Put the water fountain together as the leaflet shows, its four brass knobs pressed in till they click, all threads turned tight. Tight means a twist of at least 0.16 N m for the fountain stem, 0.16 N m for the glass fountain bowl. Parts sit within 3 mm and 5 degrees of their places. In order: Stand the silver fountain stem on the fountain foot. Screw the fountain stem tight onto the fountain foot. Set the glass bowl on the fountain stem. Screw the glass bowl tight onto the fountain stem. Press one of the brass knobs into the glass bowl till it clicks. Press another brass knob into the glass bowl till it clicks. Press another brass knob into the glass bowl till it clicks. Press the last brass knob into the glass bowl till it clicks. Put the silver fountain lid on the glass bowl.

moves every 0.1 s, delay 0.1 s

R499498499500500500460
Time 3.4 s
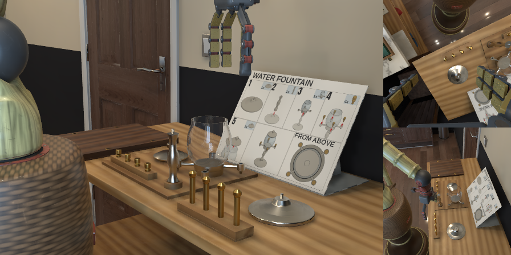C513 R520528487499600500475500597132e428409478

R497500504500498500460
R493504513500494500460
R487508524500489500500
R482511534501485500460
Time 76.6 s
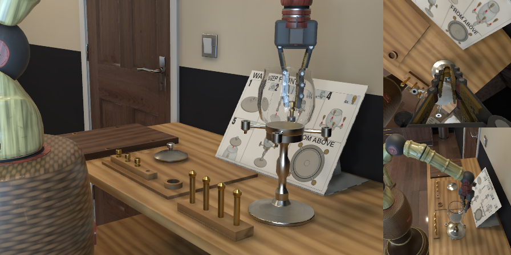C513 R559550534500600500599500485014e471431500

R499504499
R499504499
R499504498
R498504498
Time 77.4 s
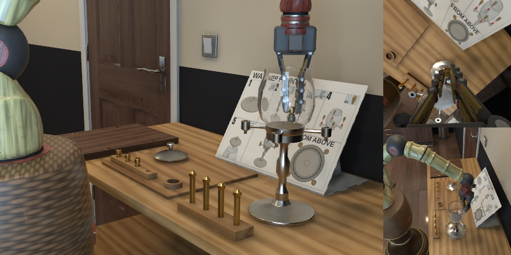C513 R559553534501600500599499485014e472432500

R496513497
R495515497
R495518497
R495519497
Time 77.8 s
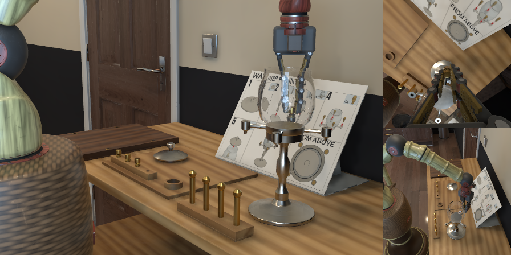C513 R559553534502600501599498485014e472432500

R500499499500500500500
R500499499500500501500
hold
R499499499
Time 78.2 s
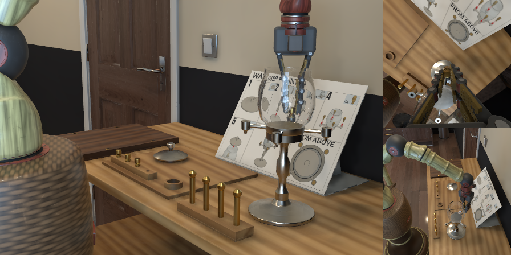C513 R559553534500600500599500485014e472433500

hold
hold
R499498499
hold
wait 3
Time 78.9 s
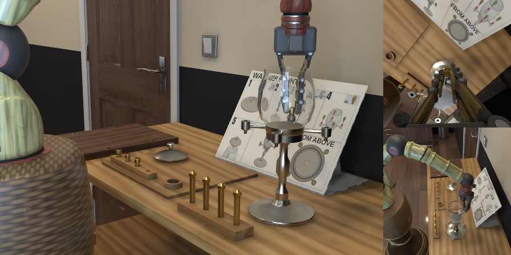C513 R559553534501600500599499485014e472432500

hold
hold
hold
R499498499500500500510
R499498499500500500508
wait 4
R499499498500500500511
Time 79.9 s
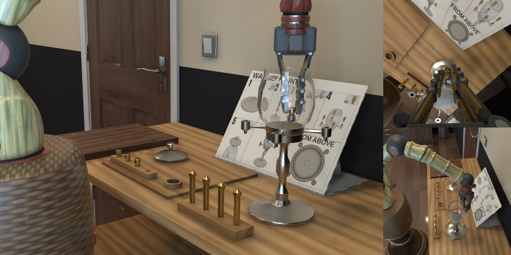C513 R559553534501600500599499485021e472432500

R498492498
R497481499500499501500
R487475508500498501500
R470479519500496500500
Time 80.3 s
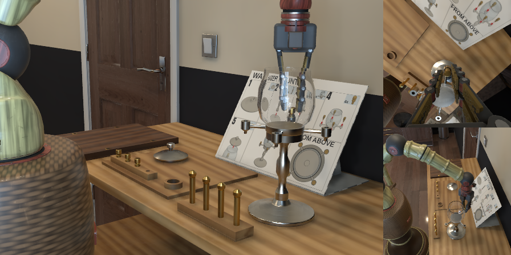C513 R559550534500600500599500486022e470431500

R457486527500494500500
R452491529500494500500
R452497528500494501500
R452503526500494501500
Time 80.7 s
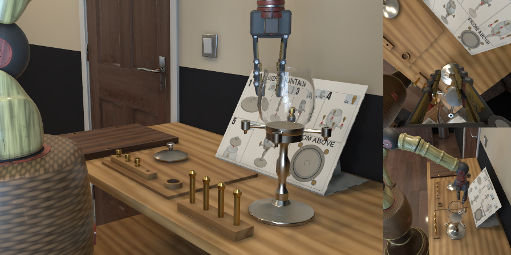C513 R541544546501600500600499494032e457424502

R453512522500494501500
R454520518501494501500
R454527513501494501500
R455529512501494500500
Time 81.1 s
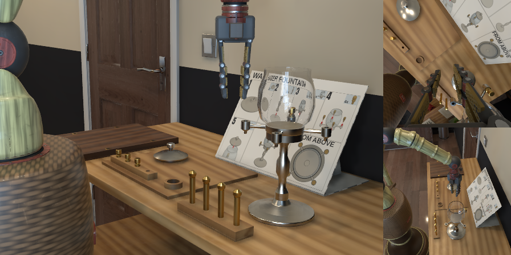C513 R522550555500600500600500503032e449422504

R455530512500494500500
R454528514500494501500
R454526515500494501500
R453524516501494501500
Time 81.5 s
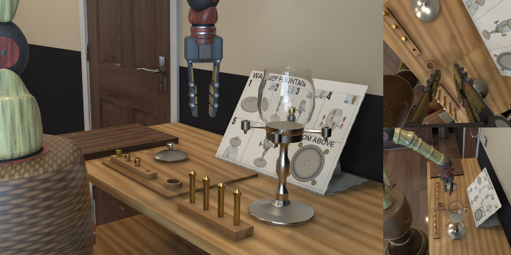C513 R503563561500600499599500511032e444423509

R453522518501494500500
R453522519501494500500
R453522520501494501500
R453522520501494501500
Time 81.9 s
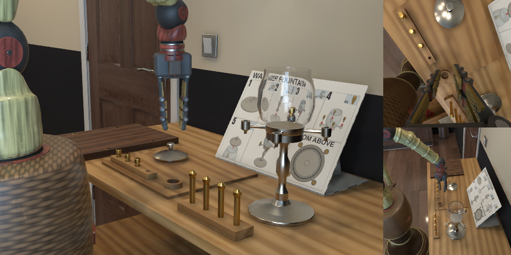C513 R484573569501600499598499520032e439425515

R454522520501494501500
R456522520501494501500
R466522515501496501500
R481521509
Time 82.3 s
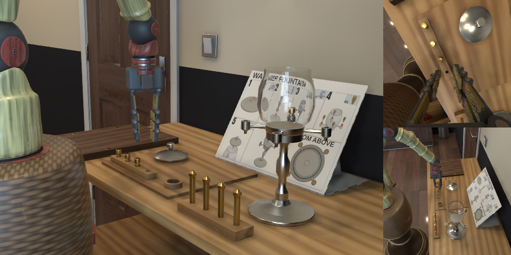C513 R467582576500600499596500527032e435428521

R493516502
hold
hold
hold
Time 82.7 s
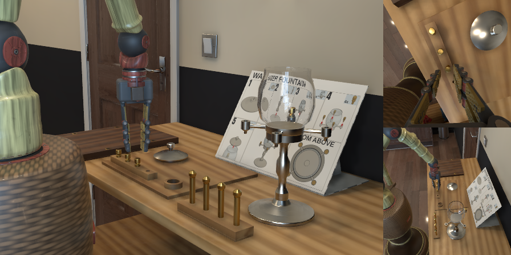C513 R463589579500600500596500529032e435432526

hold
hold
R500509499
R501518499500499500468
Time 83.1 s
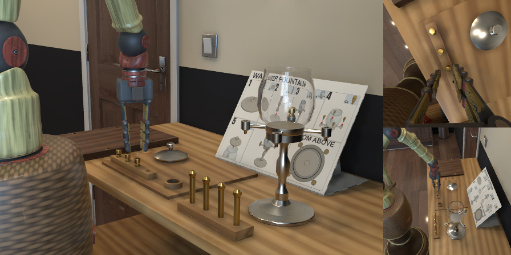C513 R463589579500600500596500529032e436432527

R500522498
R500518499
R499509499
hold
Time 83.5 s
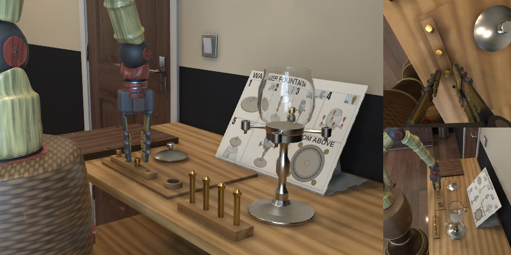C513 R463598579499600500596501529025e438437532

hold
hold
hold
R500488498
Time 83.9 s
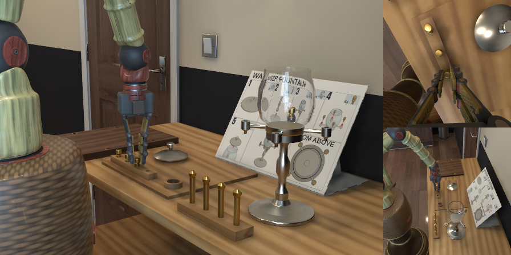C513 R463598579500600500596500529015e438437531

R503476497
R515466491500499500500
R529465484500497500500
R540466481499496500500
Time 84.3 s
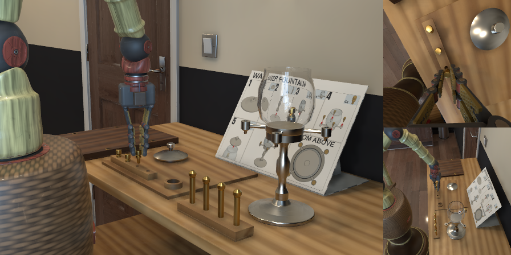C513 R465590578500600500595500530014e437432526

R544469481499495499500
R544470482499495499500
R544471481499495499500
R545472481499495499500
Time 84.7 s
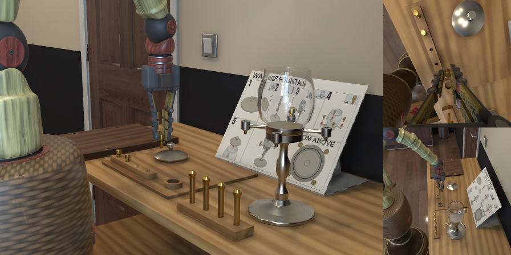C513 R485576569499600500593500537014e442426514

R546473481500495499500
R546473482500496499500
R546473482499496499500
R546474482499495499500
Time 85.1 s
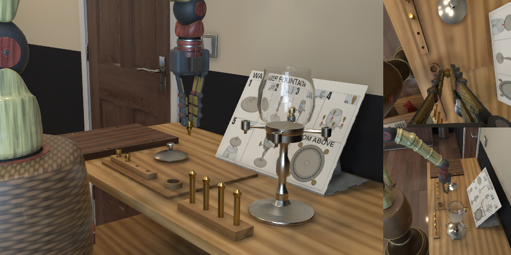C513 R501567563500600501591500542014e446424510

R546475482499495499500
R547475482500496499500
R547475481500496499500
R546475480500495500500
